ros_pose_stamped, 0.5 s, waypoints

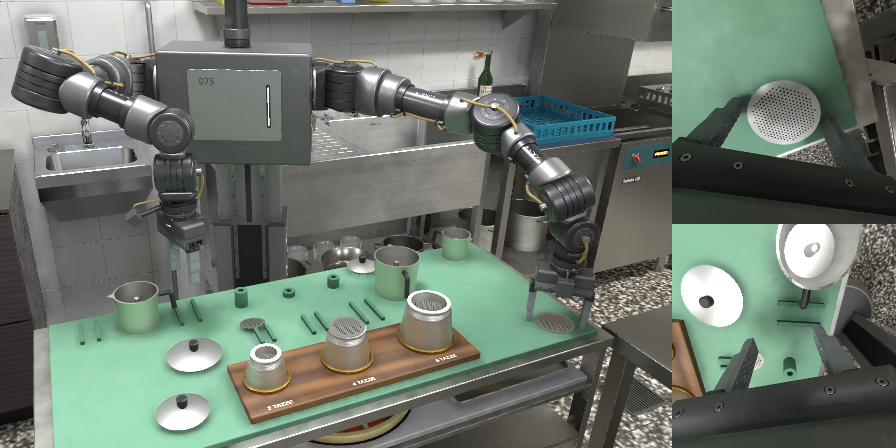R 470 -71 135, 0 0 -100, -77 -64 0, 65. L 471 701 26, 0 0 -100, 29 96 0, 95. Base. Camera 1535 187 727, -91 4 -41, 3 100 3
right_pose: {position: {x: 0.4701, y: -0.0707, z: 0.1345}, orientation: {x: -0.905, y: 0.426, z: -0.001, w: 0.000}}
right_gripper: {position: 0.0650}
left_pose: {position: {x: 0.4712, y: 0.7010, z: 0.0262}, orientation: {x: -0.149, y: -0.989, z: 0.001, w: 0.000}}
left_gripper: {position: 0.0954}
base: {forward: 0.0000, left: 0.0000, turn_left: 0.000}

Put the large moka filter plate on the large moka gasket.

right_pose: {position: {x: 0.4704, y: -0.0708, z: 0.1343}, orientation: {x: -0.905, y: 0.426, z: -0.001, w: 0.001}}
left_pose: {position: {x: 0.4715, y: 0.7011, z: 0.0259}, orientation: {x: -0.149, y: -0.989, z: 0.001, w: 0.000}}
left_gripper: {position: 0.0754}
